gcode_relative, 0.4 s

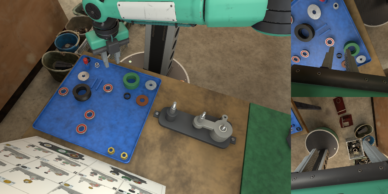R 398 -381 1161, 0 0 -100, 0 -100 0, 110. L 460 38 959, 0 1 -100, -82 58 1, 26. Camera 822 317 1472, -48 -20 -85, -44 89 4

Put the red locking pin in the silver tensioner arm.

T2 G91 G1 X-7.8 Y-89.4 Z-24.1 A-0.2 B0.3 C-10.9 S26.4
